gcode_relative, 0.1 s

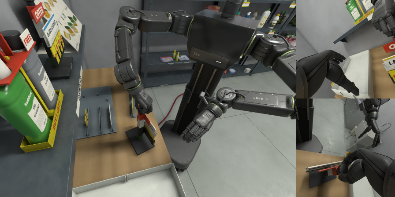R 531 -124 1123, 6 -18 -98, -29 94 -19, 25, tips 12 20 104, 20 57 106, 6 58 105, -8 34 53, -18 33 49. L 511 95 1121, 40 -23 -89, -90 10 -43, 81, tips 13 10 103, 18 -89 104, 3 -90 105, -11 -90 102, -24 -88 86. Base. Camera 885 118 1609, -61 -37 -70, -58 81 7

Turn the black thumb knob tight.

T1 G91 G1 X0.0 Y0.0 Z0.0 A0.2 B-0.2 C-12.1 S10.7
T1 M100 (middle) -0.9 -1.7 -0.9
T1 M100 (ring) 0.0 0.0 -1.2
